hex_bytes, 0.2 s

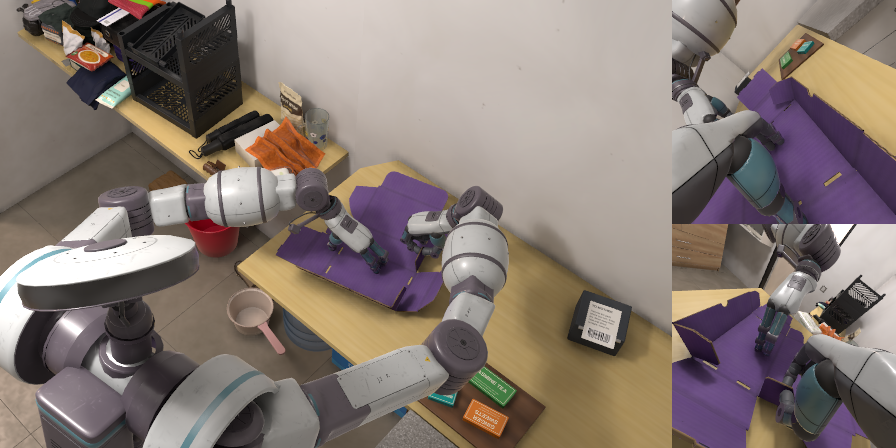R 267 1537 1172, 2 100 2, -89 1 46, 0, tips 23 46 133, 28 64 135, 8 53 89. L 96 1565 1176, 11 98 18, -88 1 48, 114, tips 22 9 153, 30 -125 155, 6 -125 155. Base. Camera 2486, 2 77 63, 100 -3 0

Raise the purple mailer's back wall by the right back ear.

8BF80A7E57FC7127FEFFF8078178068057F47FB8017FF7DD80080080080080080010F800800800800800800800800800800800800
